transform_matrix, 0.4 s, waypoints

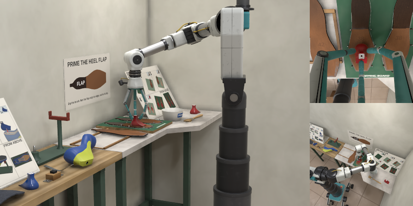R 493 -324 62, 0 0 -100, -71 -71 0, 35, tips 0 -24 199, 21 11 199, -21 12 200. Base. Camera -24 1996 543, 18 -97 -17, -98 -18 -1
matrix: 0.707 -0.707 -0.002 0.493 -0.707 -0.707 -0.004 -0.324 0.002 0.004 -1.000 0.062; gripper: 0.035; thumb: 0.000 -0.024 0.199; index: 0.021 0.011 0.199; middle: -0.021 0.012 0.200
base: 0.000 0.000 0.000

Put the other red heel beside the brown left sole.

matrix: 0.689 -0.725 -0.002 0.476 -0.725 -0.689 -0.003 -0.336 0.001 0.004 -1.000 0.096; index: 0.021 0.012 0.199
